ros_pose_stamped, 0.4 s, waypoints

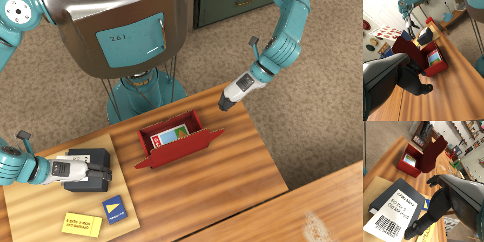R 458 -266 120, 0 0 -100, 36 93 0, 96, tips 15 -27 114, 21 121 114, 4 122 116. L 413 201 131, 2 -9 -100, -26 96 -9, 18, tips 15 -24 124, 15 -70 125, 6 -44 74. Base. Camera 705 -64 930, -34 13 -93, 37 93 -1
right_pose: {position: {x: 0.4576, y: -0.2656, z: 0.1196}, orientation: {x: 0.183, y: 0.983, z: 0.000, w: 0.002}}
right_gripper: {position: 0.0960}
right_thumb: {thumb_x: 0.0150, thumb_y: -0.0272, thumb_z: 0.1140}
right_index: {index_x: 0.0215, index_y: 0.1209, index_z: 0.1144}
right_middle: {middle_x: 0.0038, middle_y: 0.1216, middle_z: 0.1161}
left_pose: {position: {x: 0.4134, y: 0.2014, z: 0.1307}, orientation: {x: -0.132, y: 0.990, z: -0.045, w: 0.006}}
left_gripper: {position: 0.0181}
left_thumb: {thumb_x: 0.0153, thumb_y: -0.0237, thumb_z: 0.1244}
left_index: {index_x: 0.0152, index_y: -0.0698, index_z: 0.1252}
left_middle: {middle_x: 0.0060, middle_y: -0.0438, middle_z: 0.0744}
base: {forward: 0.0000, left: 0.0000, turn_left: 0.000}

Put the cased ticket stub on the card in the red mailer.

right_pose: {position: {x: 0.5698, y: -0.3345, z: 0.1121}, orientation: {x: 0.273, y: 0.962, z: -0.002, w: 0.002}}
right_thumb: {thumb_x: 0.0146, thumb_y: -0.0281, thumb_z: 0.1133}
right_index: {index_x: 0.0215, index_y: 0.1214, index_z: 0.1136}
right_middle: {middle_x: 0.0037, middle_y: 0.1216, middle_z: 0.1161}
left_pose: {position: {x: 0.4134, y: 0.2014, z: 0.1310}, orientation: {x: -0.132, y: 0.990, z: -0.044, w: 0.006}}
left_gripper: {position: 0.0178}
left_thumb: {thumb_x: 0.0152, thumb_y: -0.0239, thumb_z: 0.1244}
left_index: {index_x: 0.0150, index_y: -0.0699, index_z: 0.1252}
left_middle: {middle_x: 0.0060, middle_y: -0.0438, middle_z: 0.0749}
base: {forward: -0.0001, left: 0.0002, turn_left: 0.000}
